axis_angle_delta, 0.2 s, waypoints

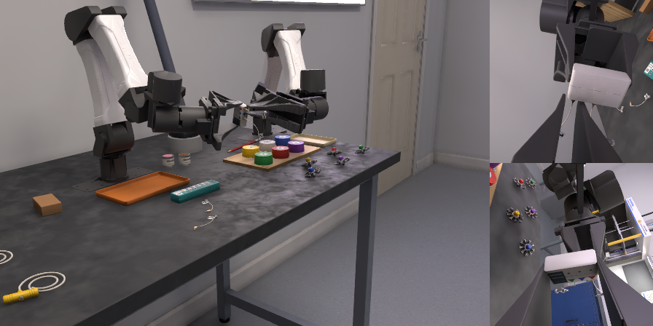R 324 -146 965, 51 85 -11, 22 -1 97, 49. L 361 -137 977, -11 -99 5, -20 -2 -98, 14. Camera 1032 -981 1165, -61 74 -28, 78 63 -2

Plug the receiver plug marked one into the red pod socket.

right rotation: -0.20 0.38 -0.90 0.1; gripper: 4.5
